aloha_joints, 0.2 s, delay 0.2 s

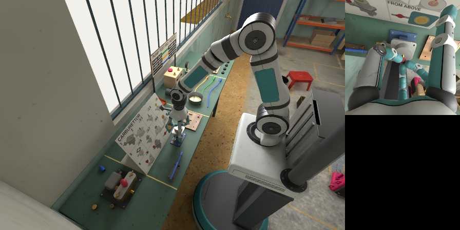R joints 1 21 125 0 34 135, 481 -6 142, 0 0 -100, -71 -70 0, 12, tips 0 -14 133, 103 -34 138, 8 12 133, -8 11 132, -103 -33 137. Torso joints 774. Base. Camera 236 612 935, 28 -62 -73, -91 -40 -1
[0.015, 0.363, 2.185, -0.007, 0.594, 2.357, 0.07, 0.000, -0.014, 0.133, 0.103, -0.034, 0.138, 0.008, 0.012, 0.133, -0.008, 0.011, 0.132, -0.103, -0.033, 0.137, 0.774, 0.000, 0.000, 0.000]

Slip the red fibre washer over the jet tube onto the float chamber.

[0.012, 0.384, 2.187, -0.007, 0.572, 2.359, 0.06, 0.000, -0.013, 0.132, 0.107, -0.035, 0.133, 0.007, 0.011, 0.132, -0.006, 0.010, 0.131, -0.103, -0.034, 0.137, 0.774, 0.000, 0.000, 0.000]
